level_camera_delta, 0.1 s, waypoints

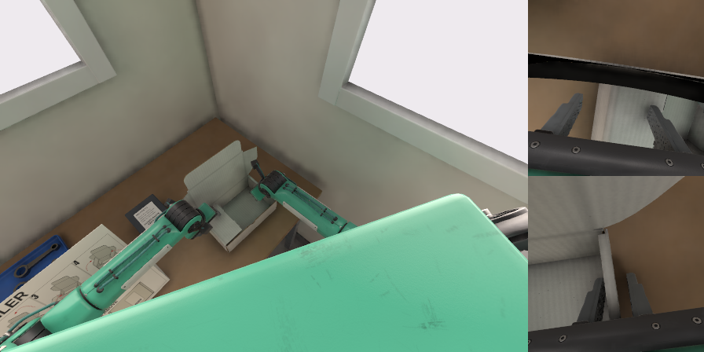R -25 829 483, -28 86 42, 70 -12 70, 28. L -197 774 309, 8 95 30, 68 -27 68, 85. Base. Camera 1654, 0 84 55, 100 0 0

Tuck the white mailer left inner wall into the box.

R500509500500500502500 L506514509503498511472 B499500500
